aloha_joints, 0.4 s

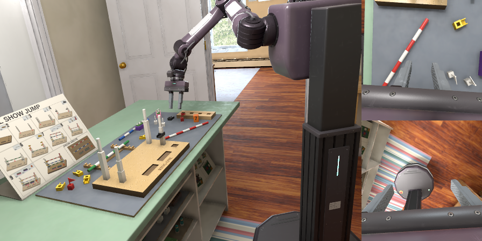R joints 122 36 -106 113 -84 25 165, 420 -136 1099, 0 0 -100, 0 -100 0, 110. L joints 115 -3 128 106 31 30 128, 321 516 947, -32 22 -92, 58 81 0, 37. Torso joints 764. Base. Camera -1061 644 1379, 93 -10 -34, -15 -98 -11
[1.999, -0.054, 2.230, 1.850, 0.538, 0.524, 2.226, 0.34, 2.131, 0.630, -1.848, 1.976, -1.460, 0.435, 2.877, 1.00, 0.764, 0.000, 0.000, 0.000]

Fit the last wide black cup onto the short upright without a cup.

[1.899, 0.055, 2.355, 1.401, 0.520, 0.782, 2.407, 0.34, 2.131, 0.631, -1.847, 1.977, -1.460, 0.435, 2.878, 1.00, 0.764, 0.000, 0.000, 0.000]
